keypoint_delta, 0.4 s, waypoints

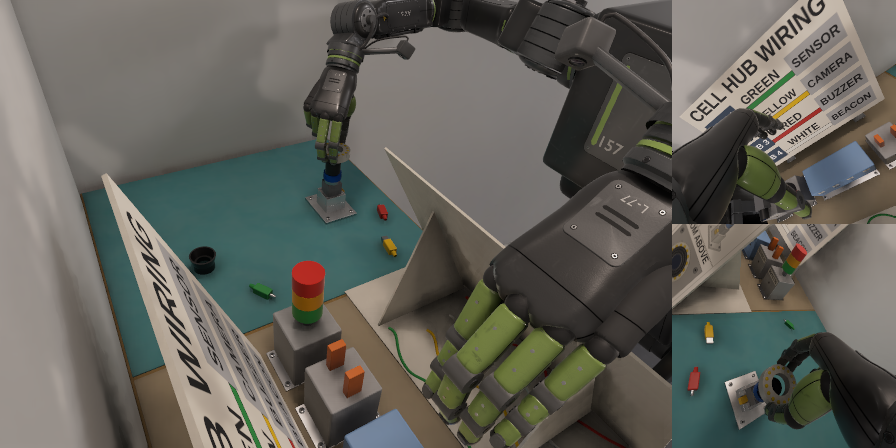R 25 452 758, 0 100 -1, -34 -1 -94, 48, tips 15 14 124, 24 77 125, 6 77 125, -10 43 56, -22 42 51. L 133 266 191, 0 100 0, 87 0 50, 96, tips 15 12 123, 21 -106 124, 4 -106 125, -13 -107 122, -28 -104 102. Base. Camera 588, 4 64 77, 100 -6 0

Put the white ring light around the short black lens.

R499503500494499485505500513t501519497i499491499m500492498r500500500l500500500 L500500500500500500500500500 B500500500
